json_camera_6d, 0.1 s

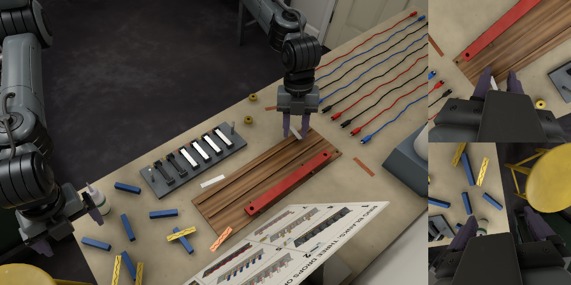R -279 178 627, 0 60 80, -80 48 -36, 94. L 209 -29 818, 9 79 61, -97 -5 22, 34. Base. Camera 710, 0 -60 -80
{"right": {"position": [-0.279, 0.178, 0.627], "rotation": [0.597, 0.642, -0.480, -0.802, 0.478, -0.359], "gripper": 0.094}, "left": {"position": [0.209, -0.029, 0.818], "rotation": [-0.208, 0.612, -0.763, -0.974, -0.055, 0.222], "gripper": 0.034}, "base": [0.000, 0.000, 0.000]}

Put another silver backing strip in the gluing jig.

{"right": {"position": [-0.279, 0.178, 0.626], "rotation": [0.597, 0.642, -0.481, -0.802, 0.477, -0.360], "gripper": 0.094}, "left": {"position": [0.216, -0.055, 0.843], "rotation": [0.005, 0.541, -0.841, -0.992, 0.106, 0.062], "gripper": 0.034}, "base": [0.000, 0.000, 0.000]}
